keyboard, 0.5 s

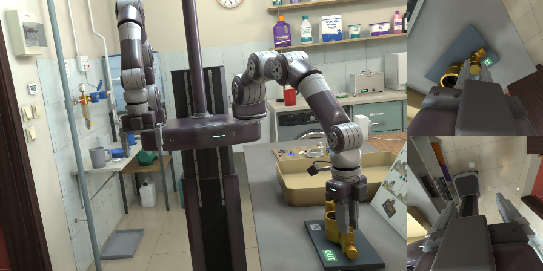R -215 262 1142, 0 100 0, -100 0 6, 94. L 308 440 874, 0 100 0, -84 0 -54, 25. Base. Camera 1394, -2 20 98, 99 11 0

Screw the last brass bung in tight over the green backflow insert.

L> a1 e62 x11
